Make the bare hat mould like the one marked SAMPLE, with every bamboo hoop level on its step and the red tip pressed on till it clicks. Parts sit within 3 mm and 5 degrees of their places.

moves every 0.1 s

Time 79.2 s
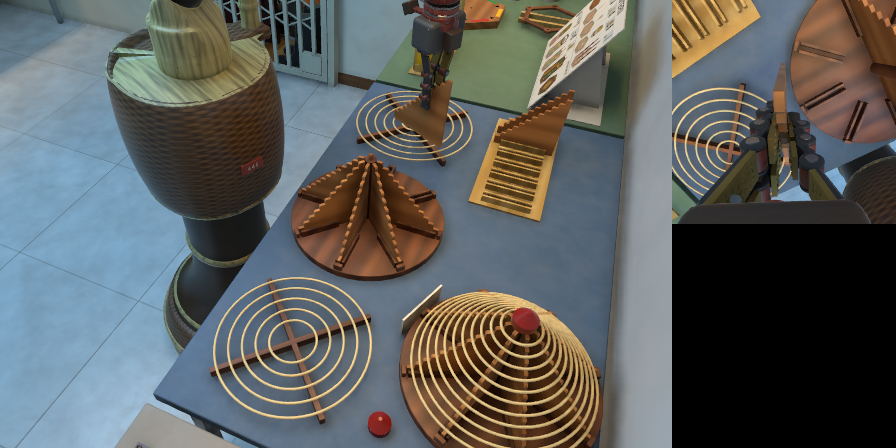C547 R544652475502600499420501440005e472506491

R444499487500511501500
R444498487500511501500
R445498487500511501500
R447498488500511501500
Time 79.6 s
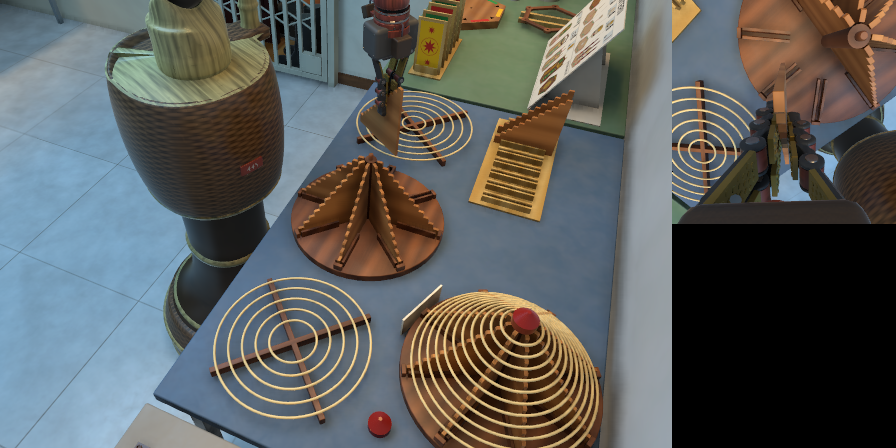C547 R522652470502600499411501454005e457501491

R455499490500509501500
R466500492499507501500
R481508494499504501500
R492518494
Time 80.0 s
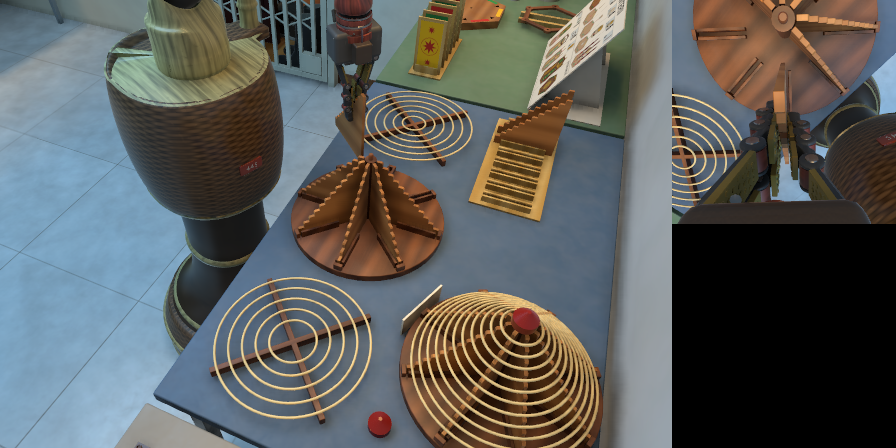C547 R507653466502600499407501463005e450499491

R500530493
R502536492
R501533493
R500524494
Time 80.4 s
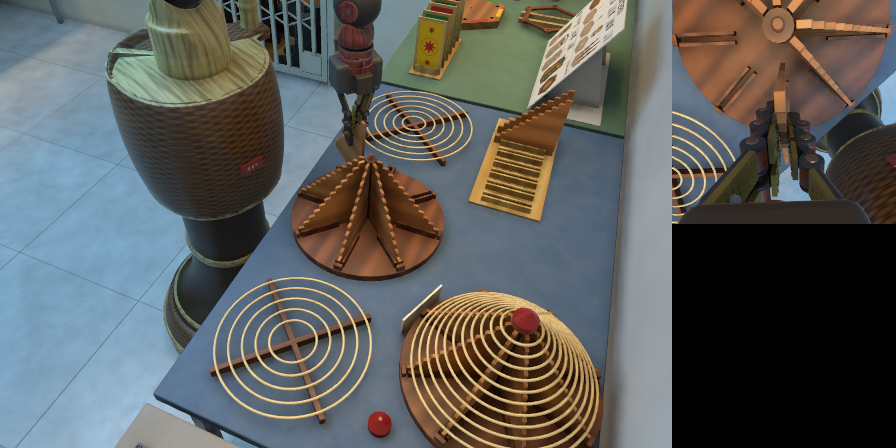C547 R508667463500600499407500463005e461506485

R498512497
hold
hold
hold
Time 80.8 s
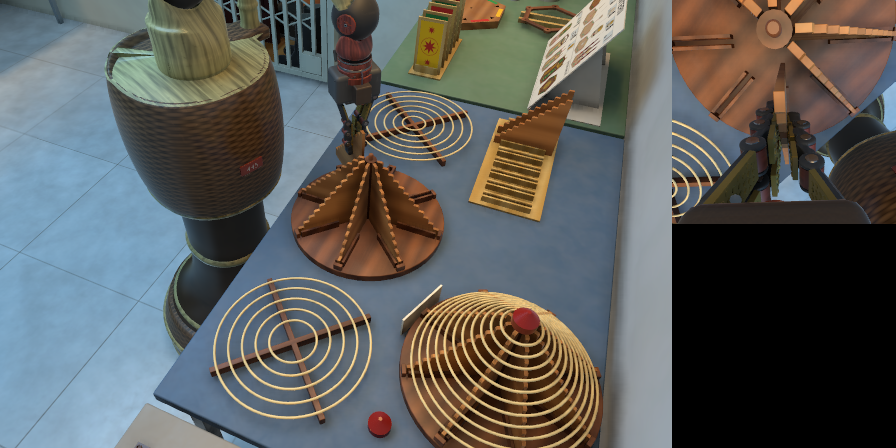C547 R508670463501600499407501463005e464508483

R500499500
hold
R500499500
R500500500
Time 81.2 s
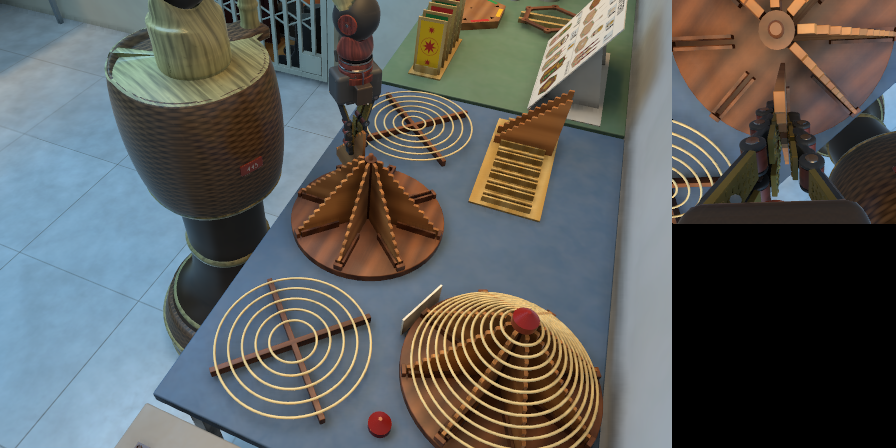C547 R508671462501600499407501463005e464508483

hold
hold
hold
R500501495
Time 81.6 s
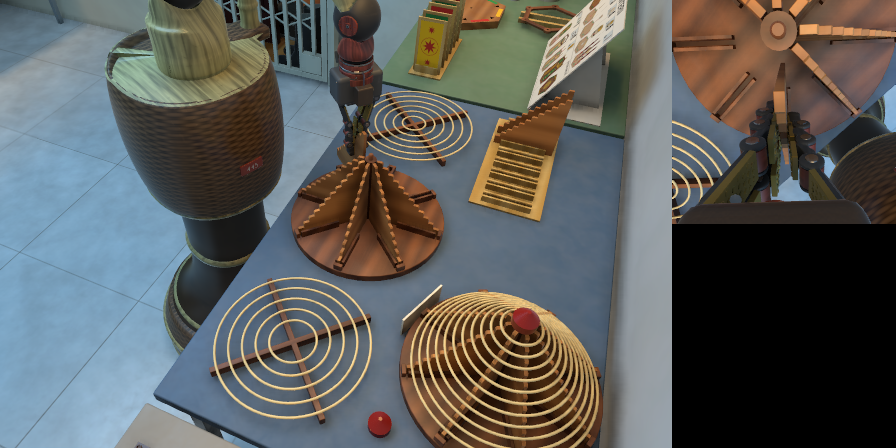C547 R509671462501600499407501463005e464508483

R502505490
R502509490
R502510492
R500511497500500500500
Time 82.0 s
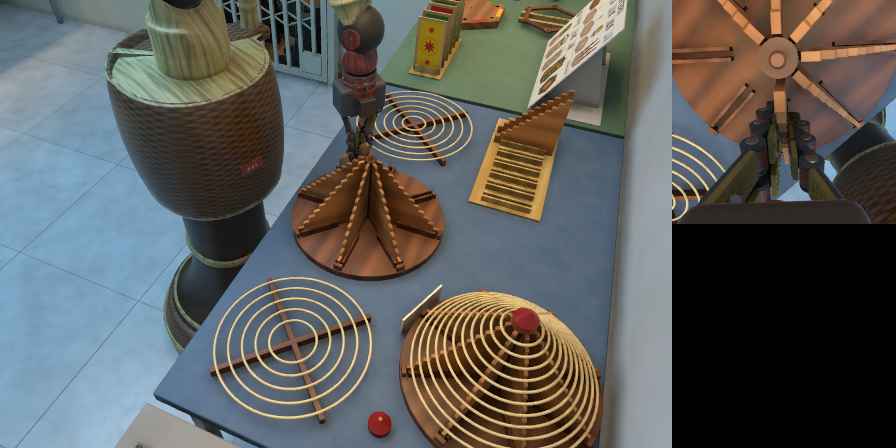C547 R510675458501600499407500463005e468511480

R499511499
R498511500
R499509500
R498505500
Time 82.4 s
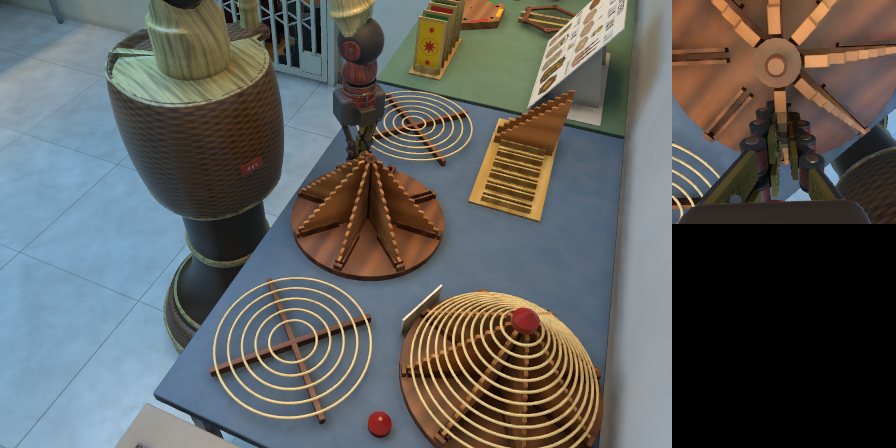C547 R510680459501600499407500463005e472515478

R498501500
hold
hold
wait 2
R498498501
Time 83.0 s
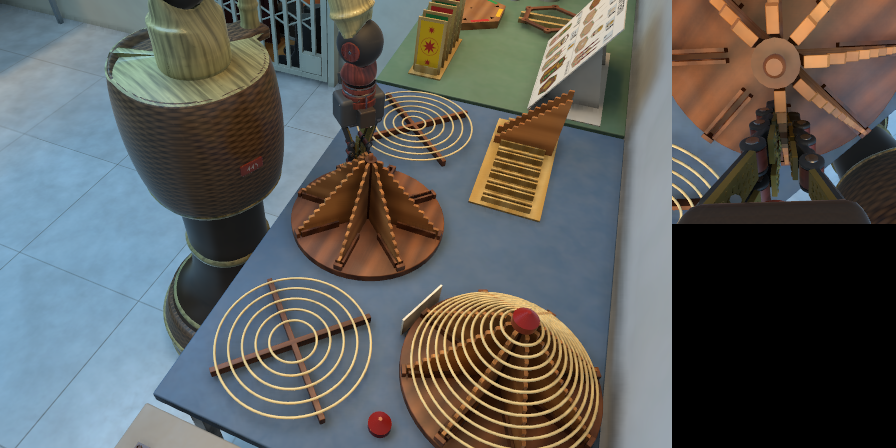C547 R510680458501600500407501463005e472515478

R497498501
hold
hold
R498499500
R498499500500500500518
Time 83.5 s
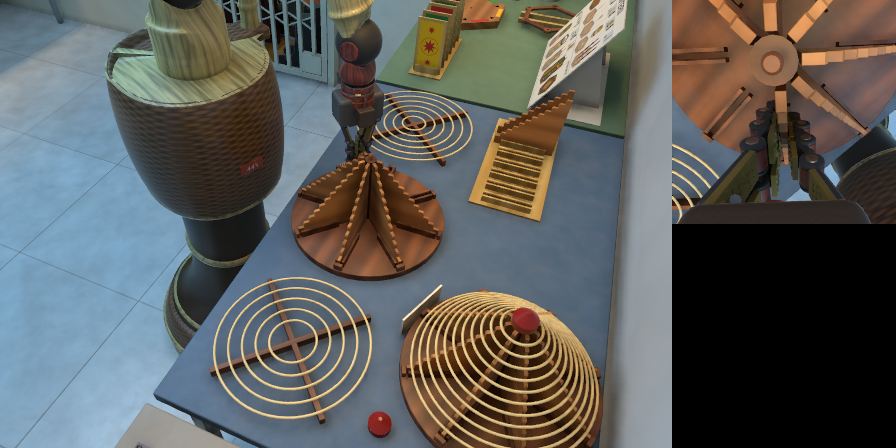C547 R510680459501600499407501463005e472515478

hold
hold
R499499500500500501500
hold
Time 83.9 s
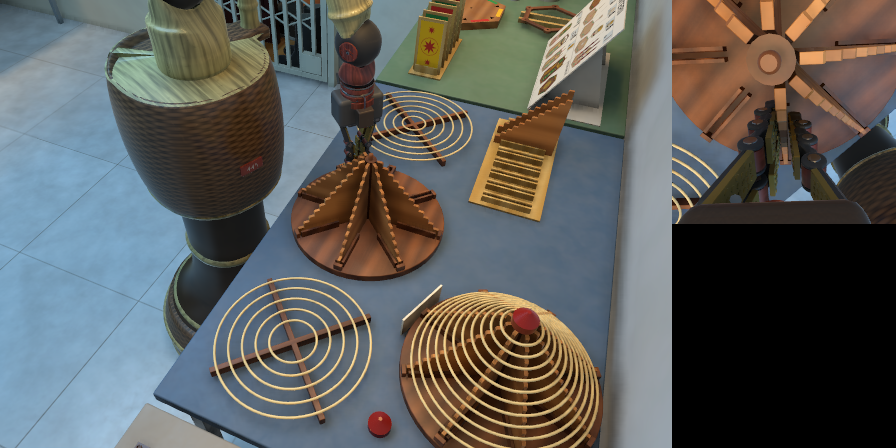C547 R509680459501600500407501463011e472515478

hold
hold
R498498500
hold
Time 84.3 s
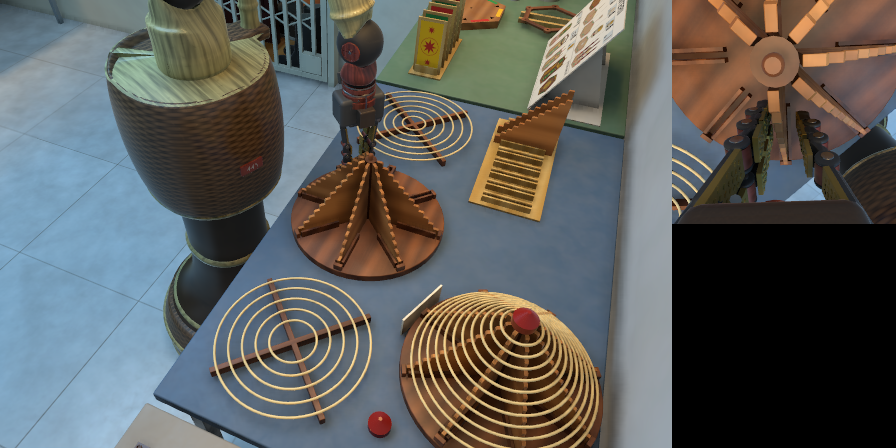C547 R510680459501600499407500463024e472515478

hold
hold
hold
R499487500
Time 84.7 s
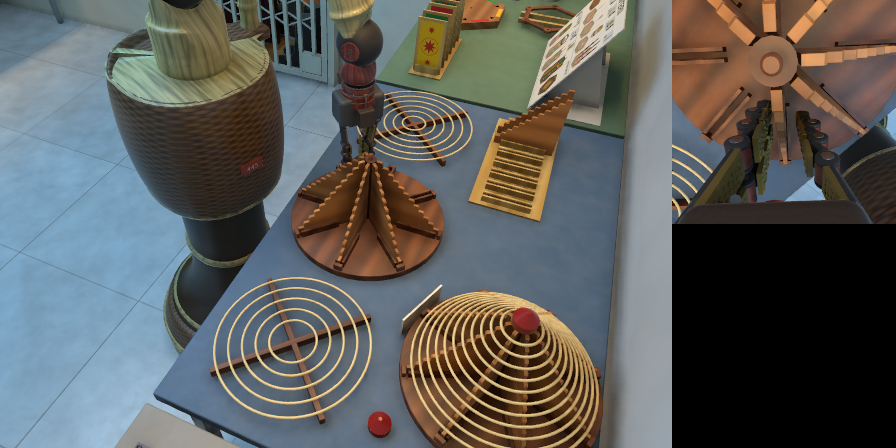C547 R510680459501600499407500463024e472515478

R499474500
R499458501
R499450501
R503454502500499500500
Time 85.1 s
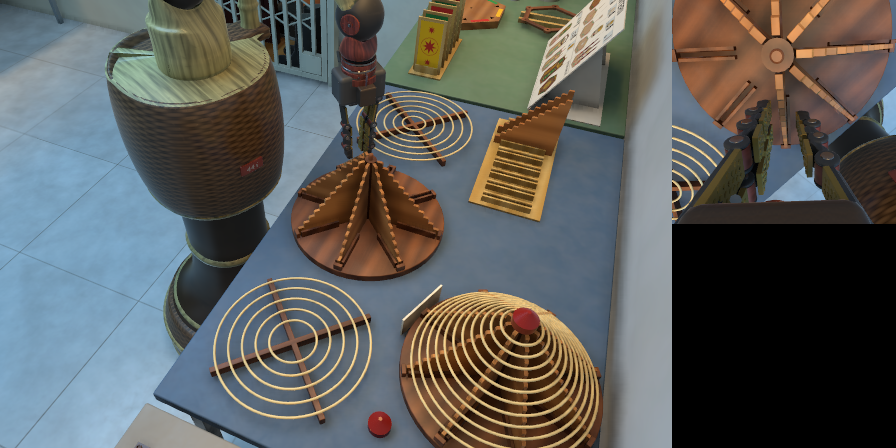C547 R510666459501600499407501463024e461506483

R510466504501498500500
R525482510501495501500
R540493515500492501500
R549498519500490500500
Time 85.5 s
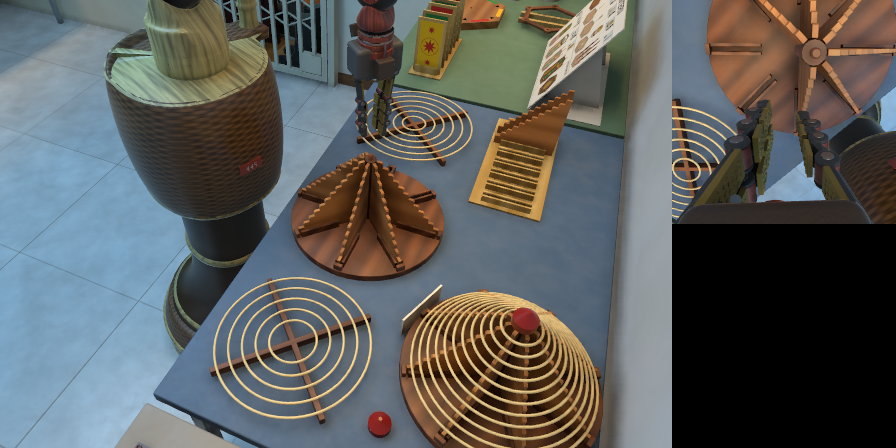C547 R519657462501600499410500457024e461504487

R551498521500490500500
R552497522501489499500
R552498522501489499500
R552498521501489499500
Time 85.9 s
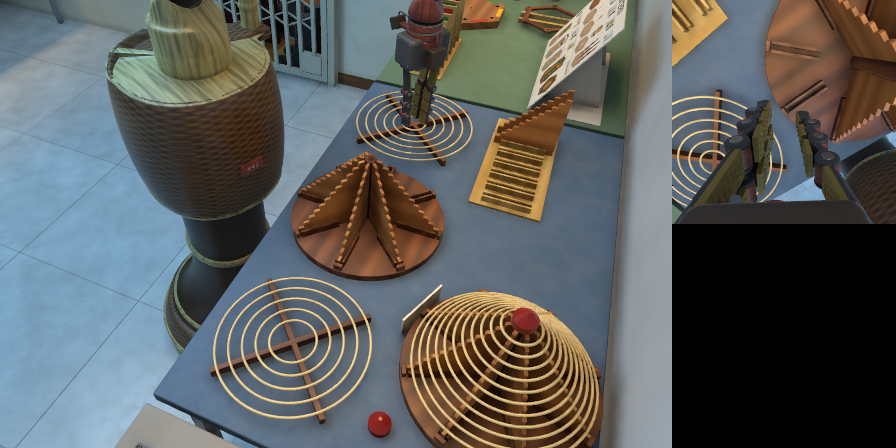C547 R542657471500600499417499444024e474509489

R553498521500489499500
R553498521500489499500
R553498521500489499500
R553498521501489498500
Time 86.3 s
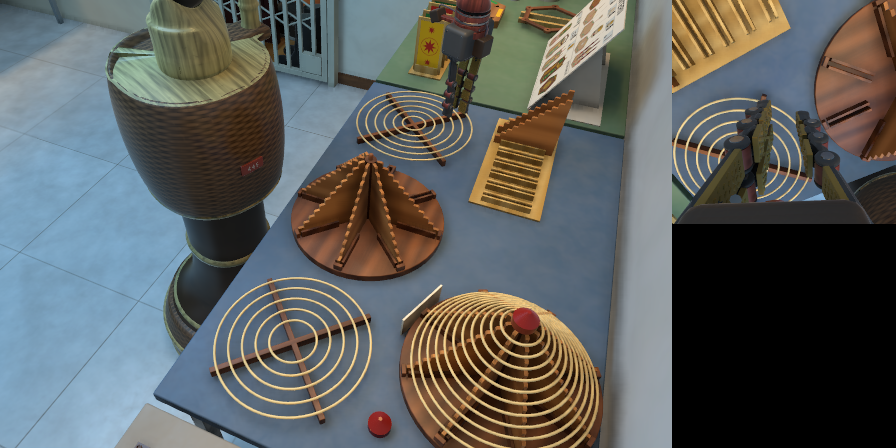C547 R564657480499600499427499431024e488516493

R552498521501489498500
R552498521501489499500
R552498521500490499500
R552498521500490499500
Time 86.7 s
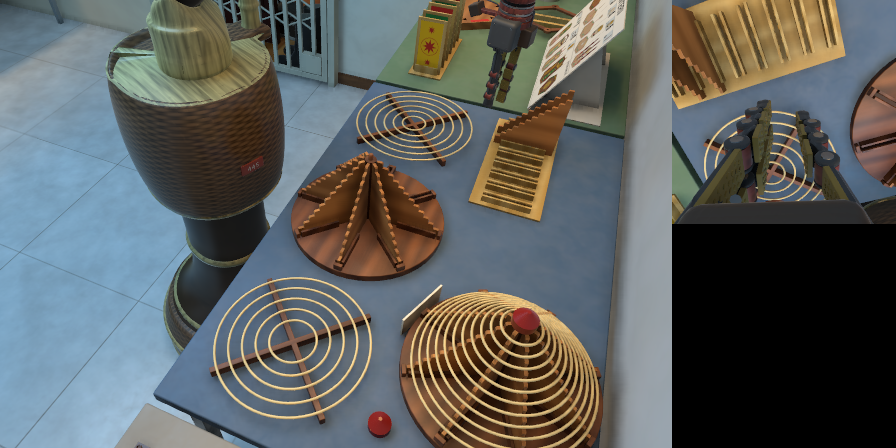C547 R587657489500600499439499421024e501526496

R552498522500489499500
R553498521500489499500
R551499521500489498500
R546501519501490498500
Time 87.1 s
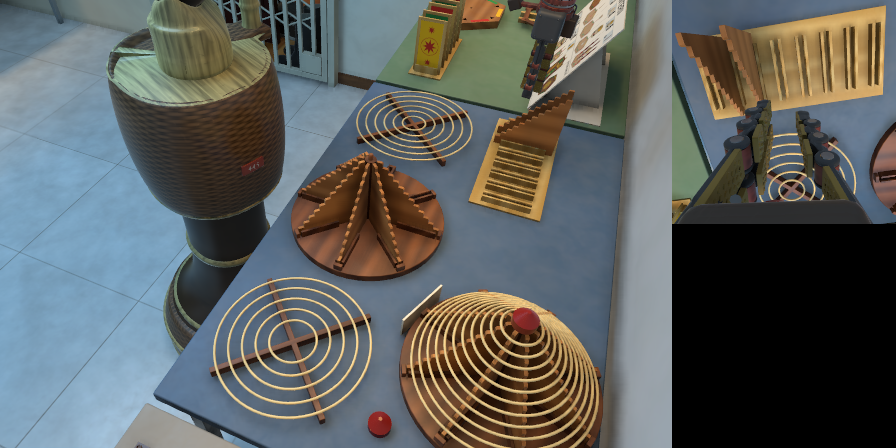C547 R609657497499600499452499412024e515540501

R539504516501492498500
R525511510500495499500
R512516505500497499500
R502511501
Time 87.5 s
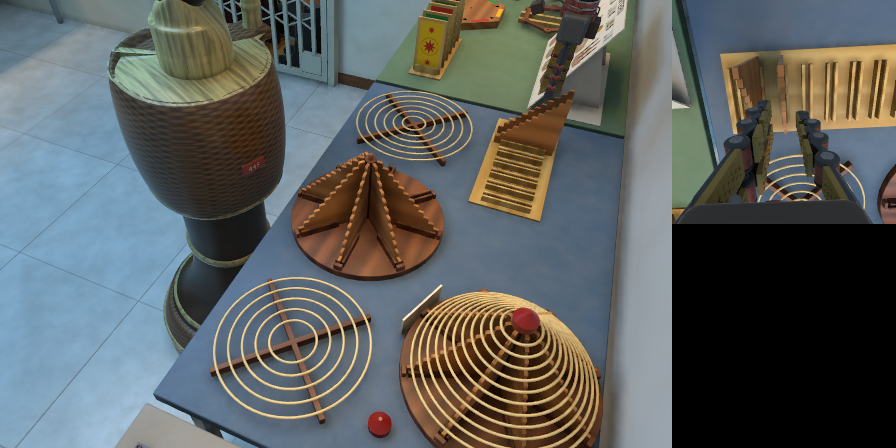C547 R622662502499600499459499409024e523553503

R499502500
hold
hold
R498506500
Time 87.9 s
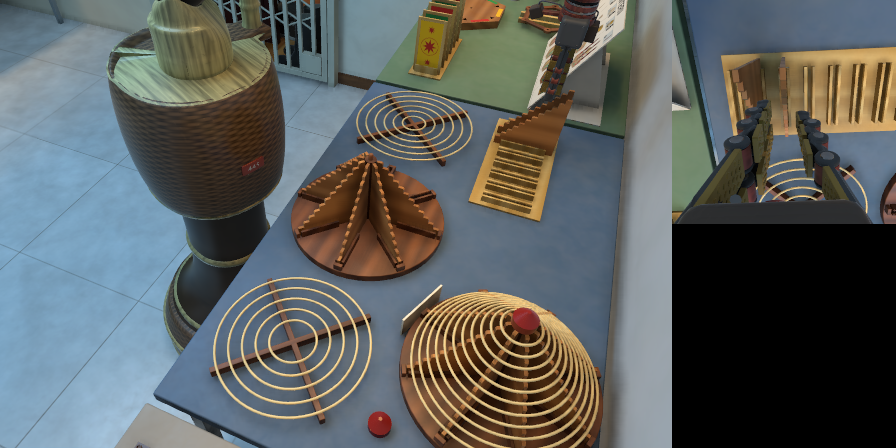C547 R622663502500600499460500409024e523554503

R498514499
R498522499
R499524499
R497528500
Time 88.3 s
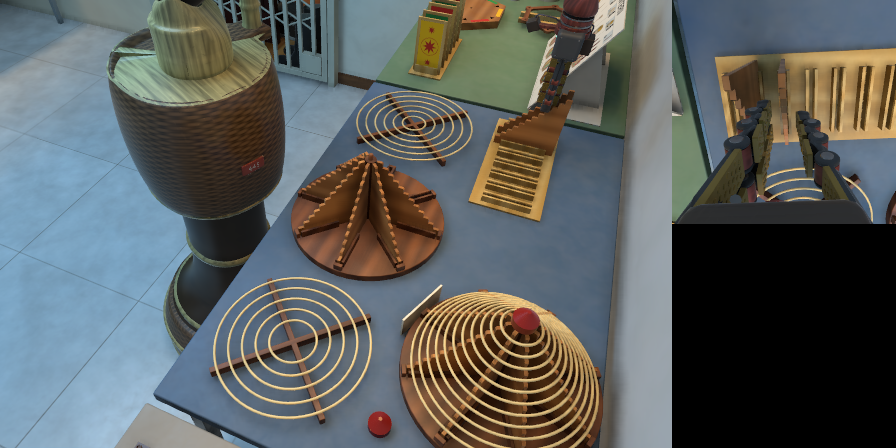C547 R622672502500600499460500409024e525559503

R498527500
R498524500
R499517500
R498508500
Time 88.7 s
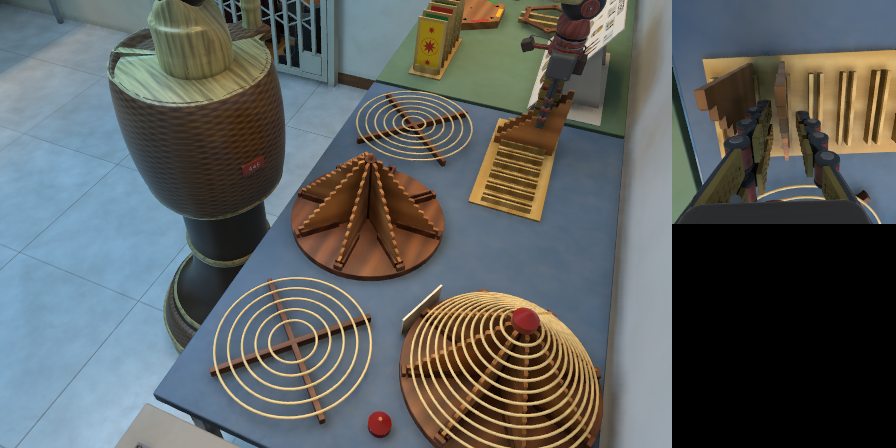C547 R622683502500600499460500409024e527565503

R498501500
hold
R498498500500500500476
R498498500
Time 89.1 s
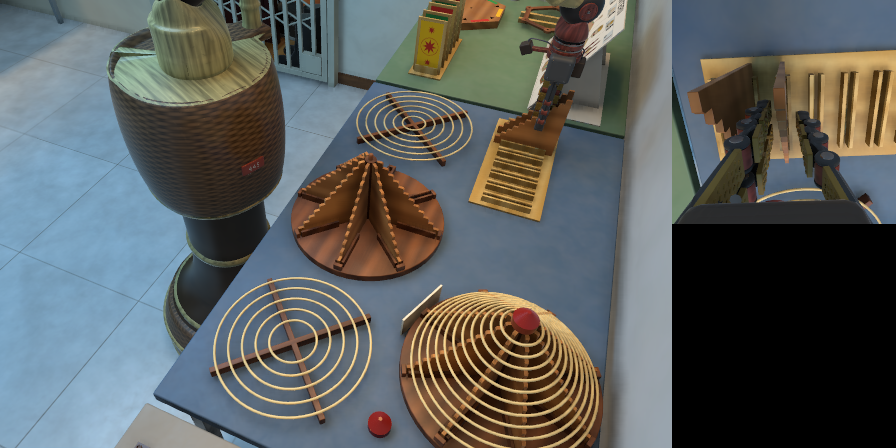C547 R622683502500600499460500409024e527565503

Re505505500
hold
hold
hold
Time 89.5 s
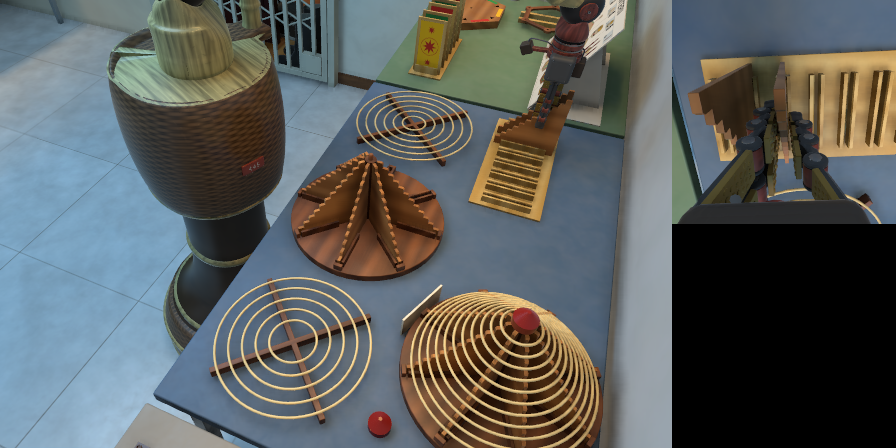C547 R622683502500600499460500409006e527565503

hold
hold
hold
hold
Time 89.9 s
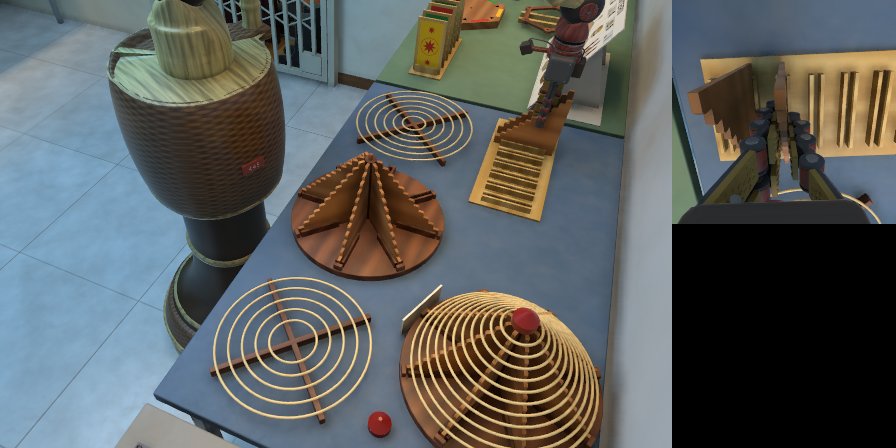C547 R622683502500600499460500409005e527565503

hold
hold
R497497500
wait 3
R499487500
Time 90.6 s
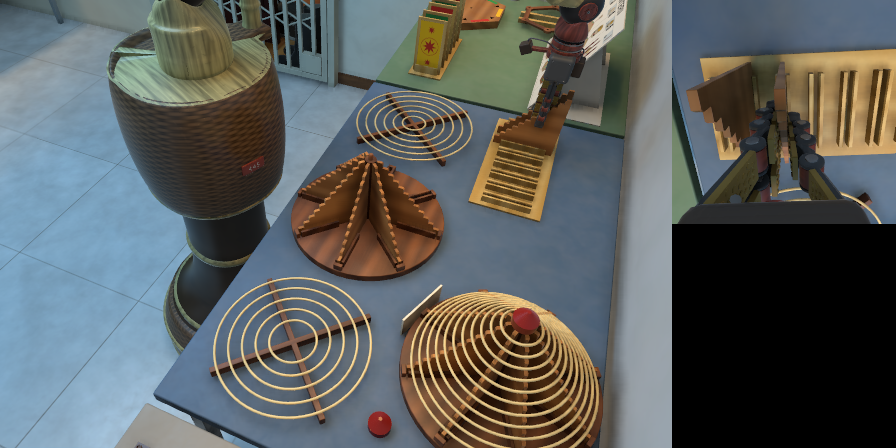C547 R622683502500600500460500409005e527564503

R498477500
R497467499500501499500
R493464499500502500500
R487460497500505500500
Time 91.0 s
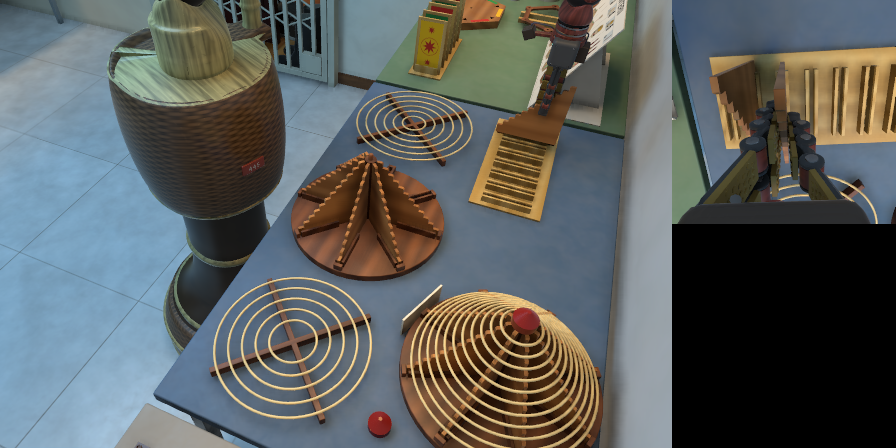C547 R621672502501600500458500409005e524556503

R479458495500510501500
R468465492500515501500
R458475489500520501500
R450488487500524501500
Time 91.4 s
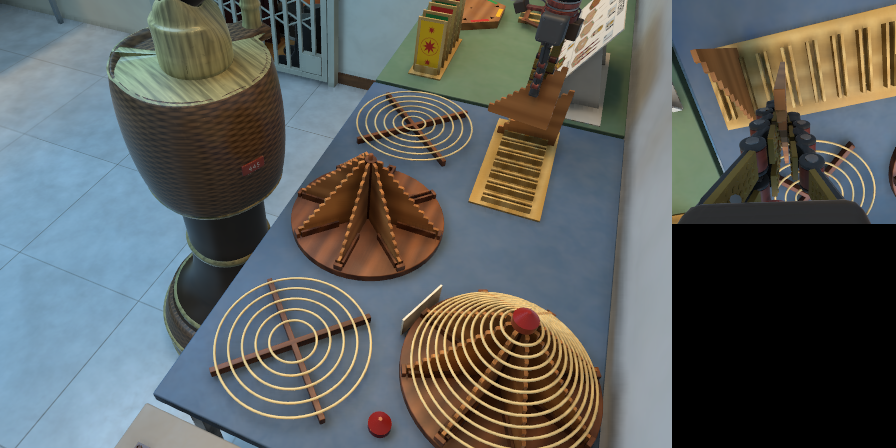C547 R609659499501600499441500419005e514539501

R447494486500526501500
R445498486500526501500
R445498485500526501500
R445498485500527501500
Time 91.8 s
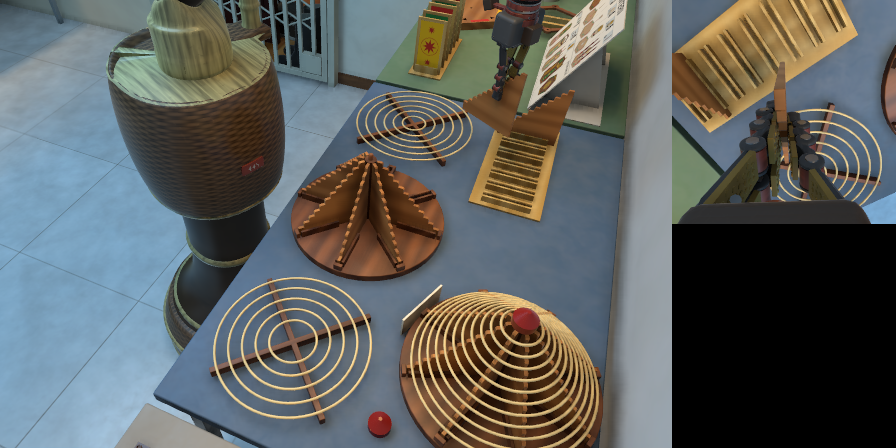C547 R587658493501600500416501446005e501525498

R445498485500527501500
R445498485500527501500
R445498486500526501500
R445498486500526501500
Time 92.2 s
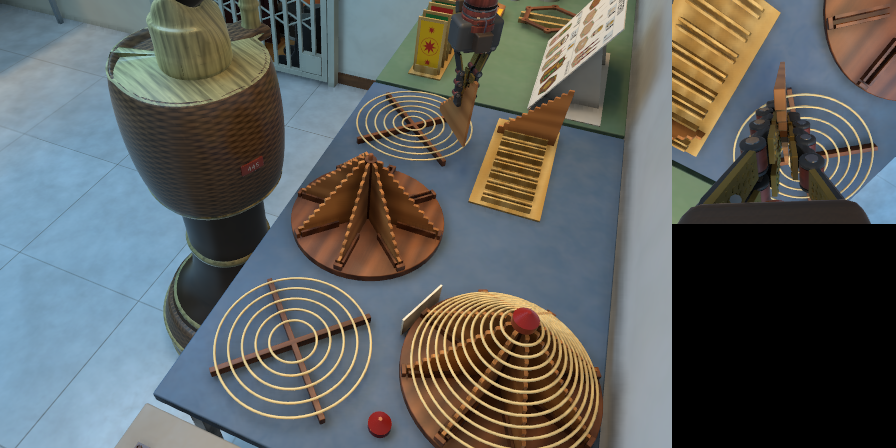C547 R564658487501600500402501482005e488515495

R445498486500526501500
R445498485500527501500
R447499485500526501500
R453501487499523501500
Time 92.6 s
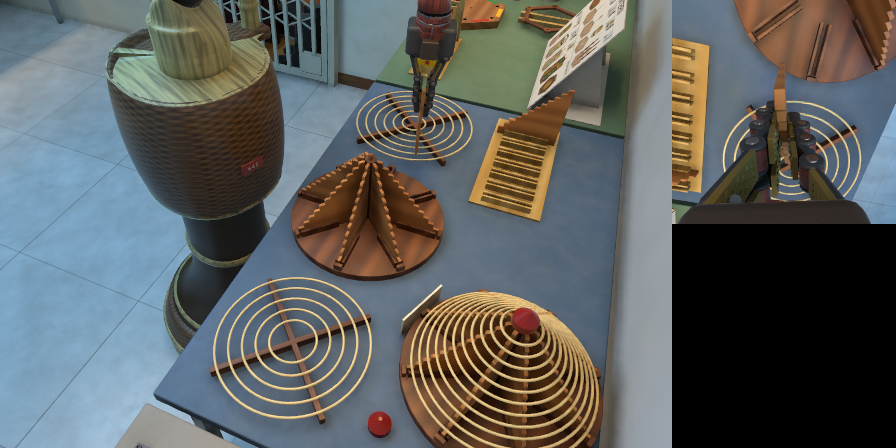C547 R542658480501600500402501521005e475508493

R461504489499518501500
R471511488500512501500
R479518484500507501500
R482521474
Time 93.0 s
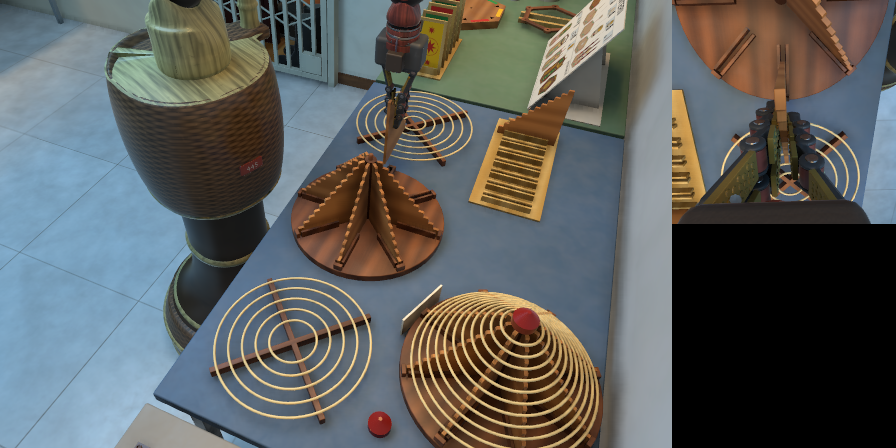C547 R529663475500600500408500539005e471508490

R483519467499501500500
R485514470
R487509478
R493504488
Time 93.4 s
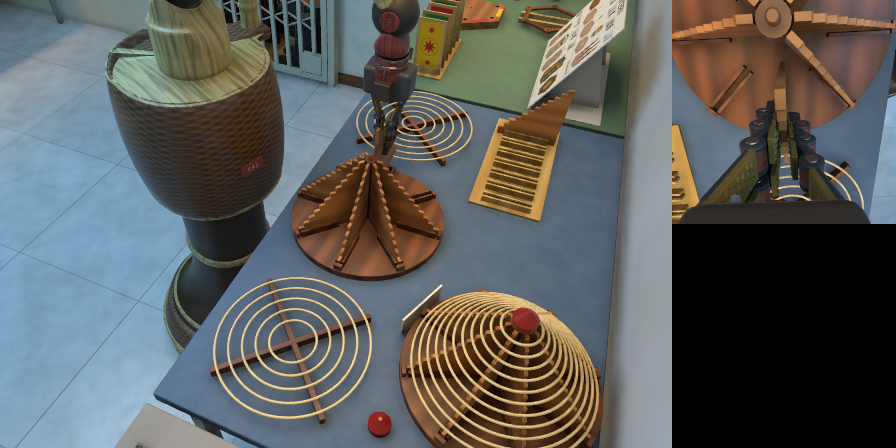C547 R524670463500600500409500540005e473511483

hold
hold
hold
hold
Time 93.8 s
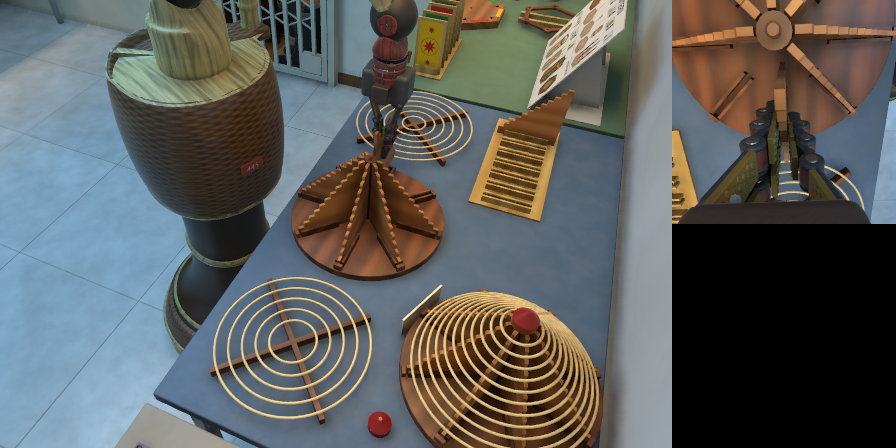C547 R523671462500600499408500540005e473511483

hold
hold
hold
hold
R498502495
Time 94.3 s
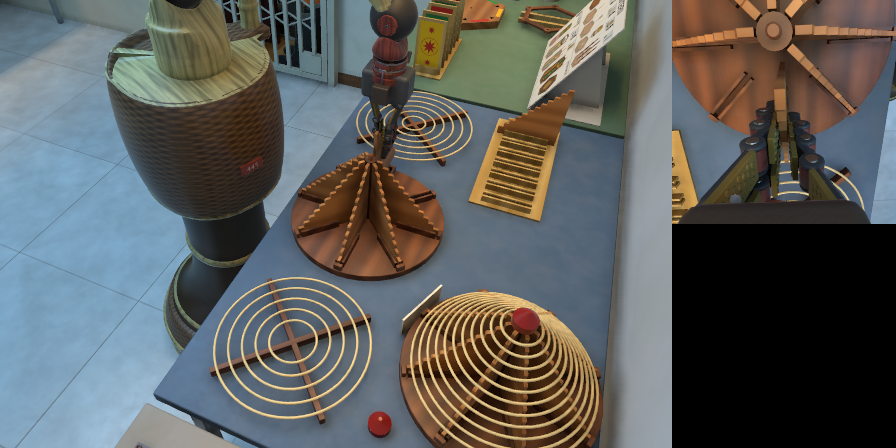C547 R523671462500600499408500540005e473511483

R496507490
R496510489
R497511493
R498511497
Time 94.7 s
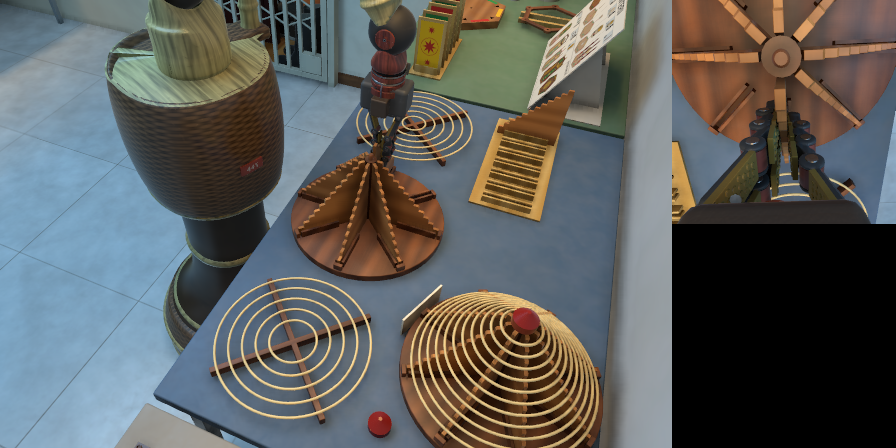C547 R523676458500600500408500540005e476514479

R497511500
R498510500
R499509500
R499506499
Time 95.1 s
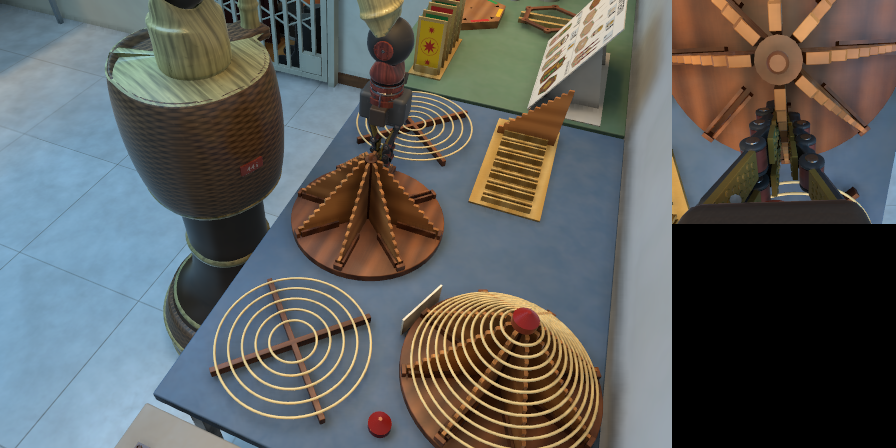C547 R522680458500600499408500540005e479517478

hold
hold
R498500500500500500518
hold
hold
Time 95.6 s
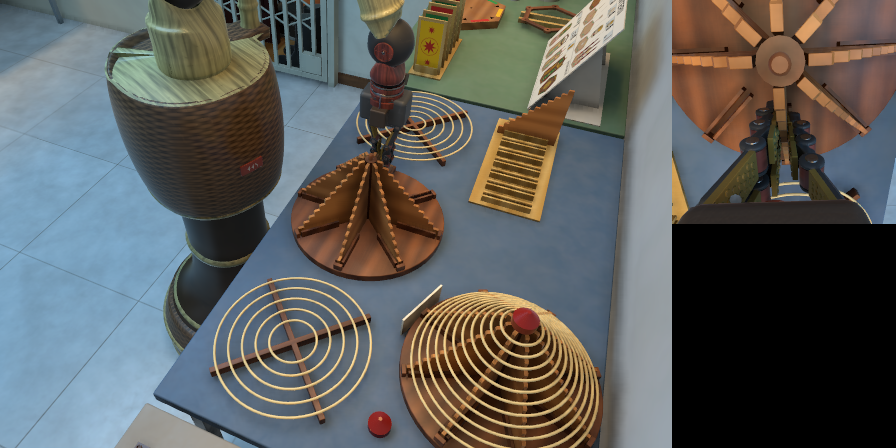C547 R523680458500600499408500540006e479517478

hold
hold
hold
hold
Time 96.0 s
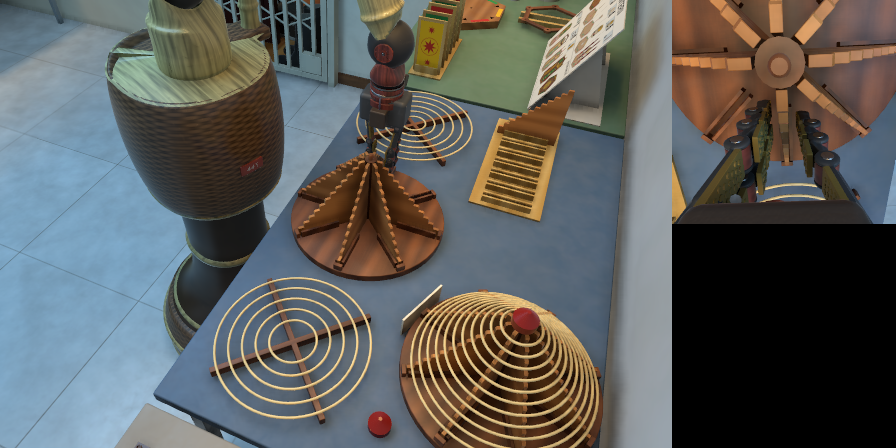C547 R522681458500600499408500540024e480518478

hold
R499487500
R499474500
R499462501
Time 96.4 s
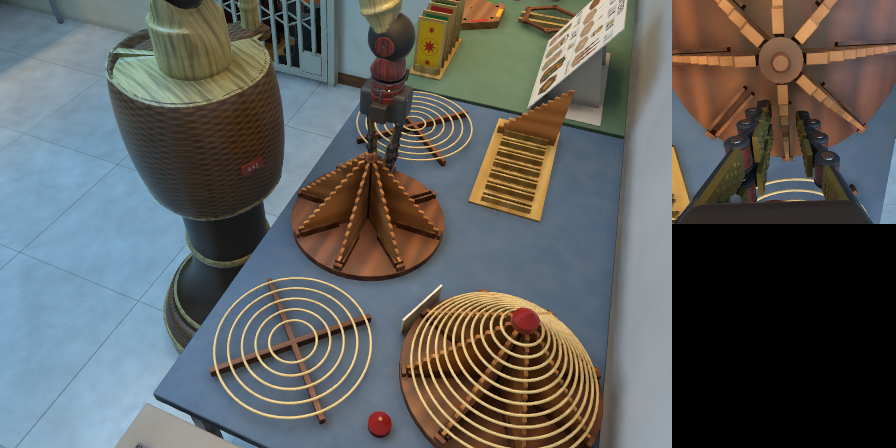C547 R523676458500600499408500540024e476515479

R500459502
R508467505500496500500
R518480509500492500500
R531493516501487501500
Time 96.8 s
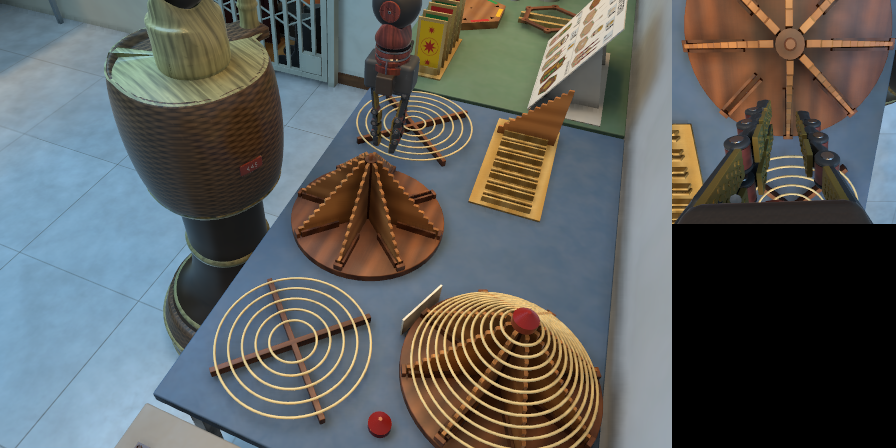C547 R526663460500600499406501535024e470508483

R541498521501482501500
R547499525500479500500
R548498527500478499500
R549497528500478499500
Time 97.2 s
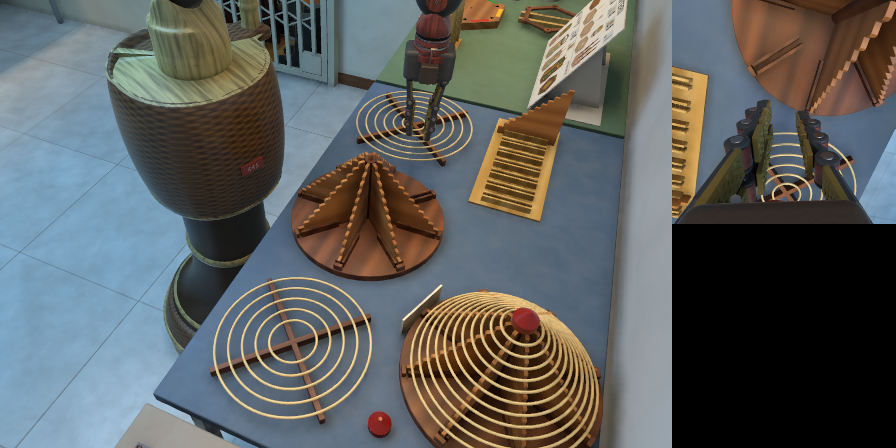C547 R545663470499600499400499508024e481513488

R549497527501477499500
R550498526501477499500
R550498526501478499500
R550498527501478499500
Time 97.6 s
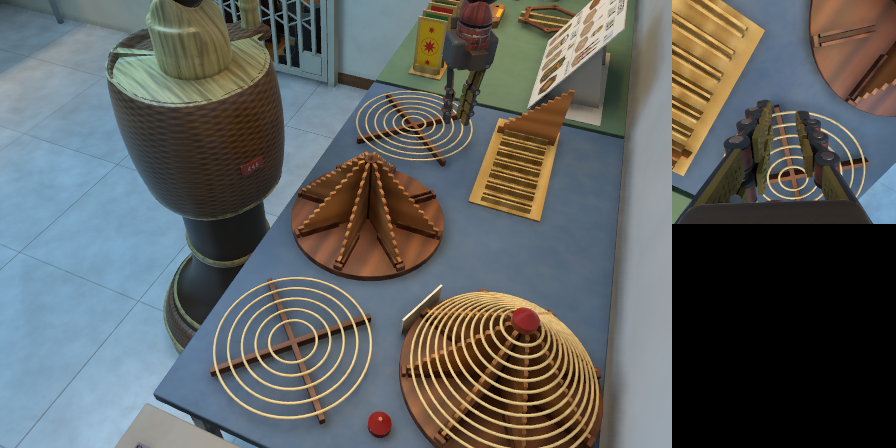C547 R566663481499600499403499476024e492520493

R549498527501478499500
R549498527500478499500
R549498526500478498500
R550498526501477498500
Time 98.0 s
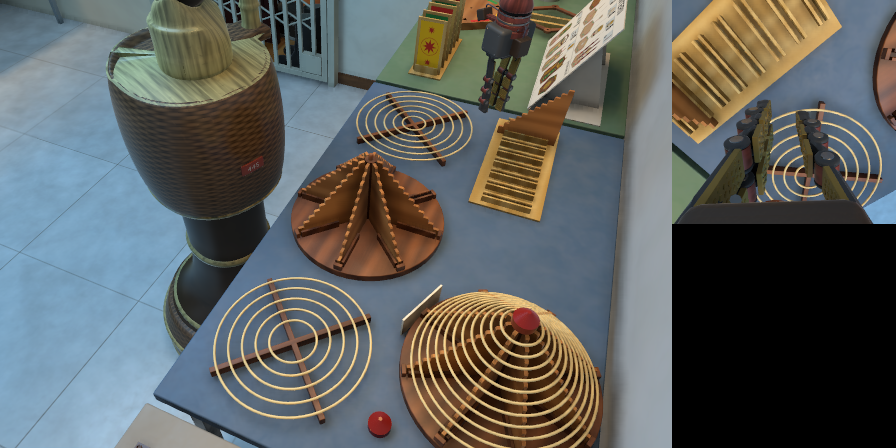C547 R588663492499600499416499446024e504529498

R549498526501477499500
R549498527500478499500
R549498527500478499500
R548498526500478499500
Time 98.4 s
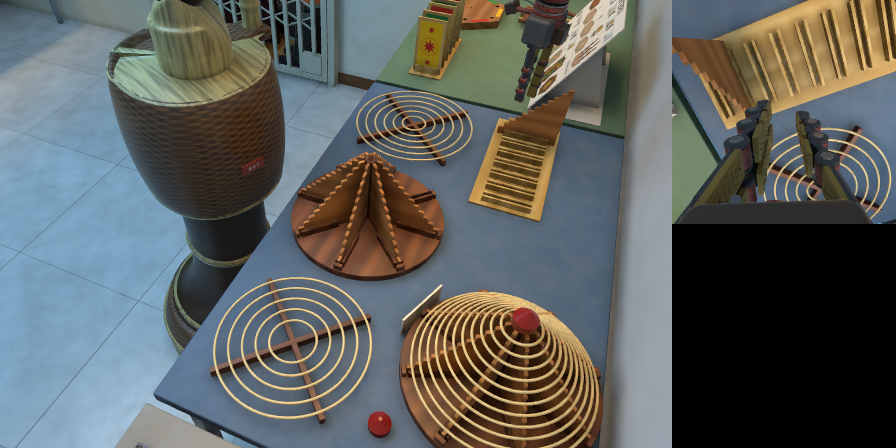C547 R609663503499600499437499422024e516543504

R545498524501479499500
R535498520501484498500
R524498513500489498500
R511497507500494498500
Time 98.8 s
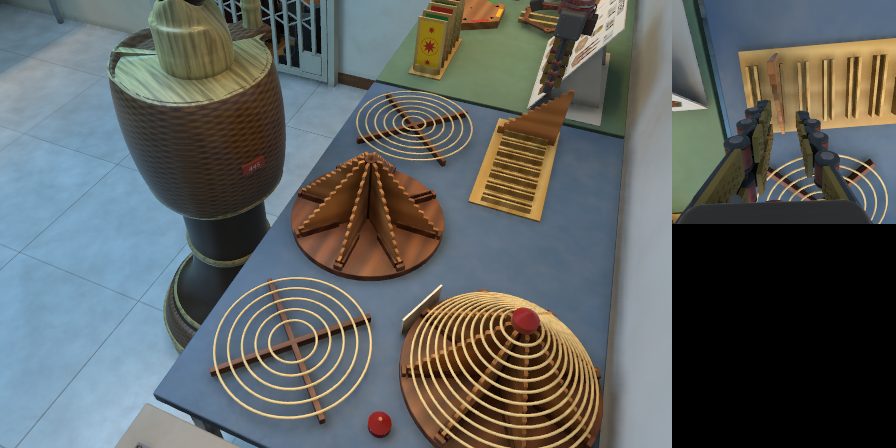C547 R625664512500600499458499409024e525557508

hold
hold
hold
R499506500
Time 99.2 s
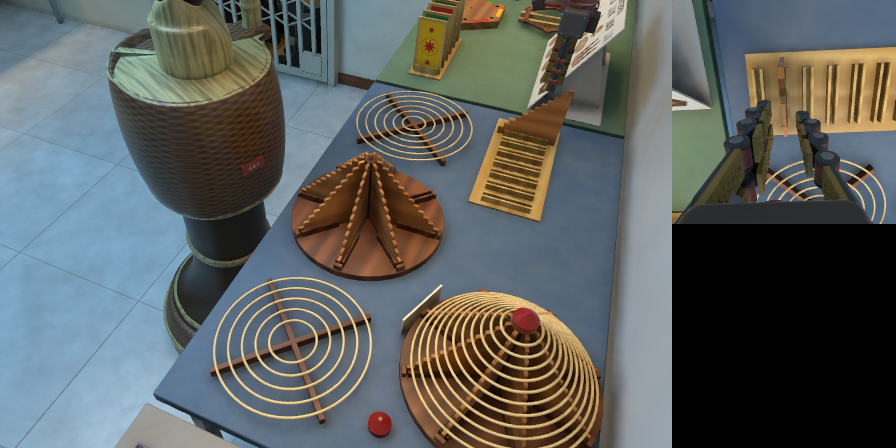C547 R626663512501600499459499409024e525558508

R500514500
R499522500
R499525500
R498527500
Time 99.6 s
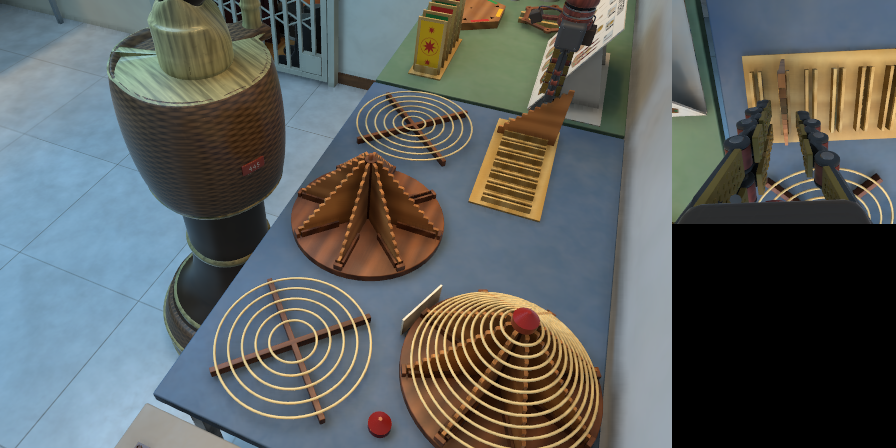C547 R627672512500600499459499409024e527564508

R498527499
R498523499
R498518500
R498508500
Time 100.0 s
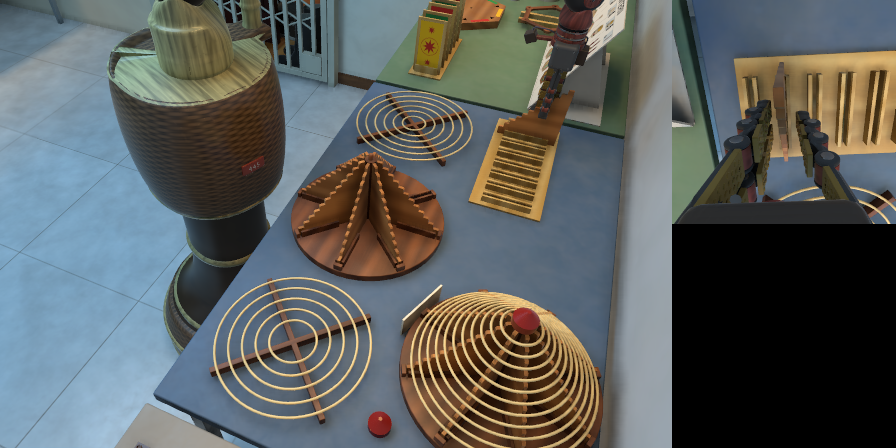C547 R627683512500600499459499409024e529570508

R498501500
hold
R498497500500500500476
hold
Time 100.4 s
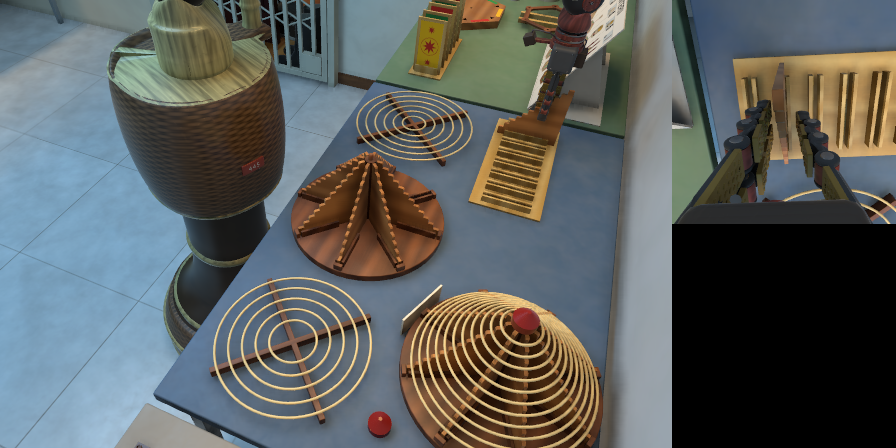C547 R626683512501600499459499409024e529570508

hold
hold
hold
hold
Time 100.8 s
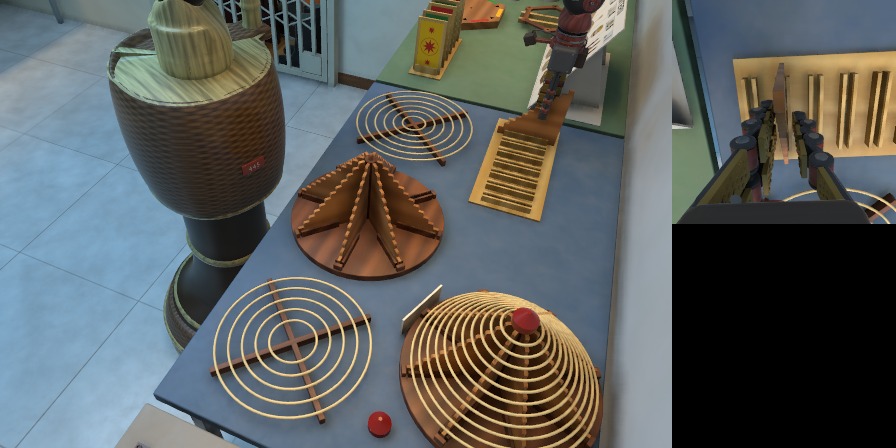C547 R627683512500600499459499409013e529571508

hold
hold
hold
hold
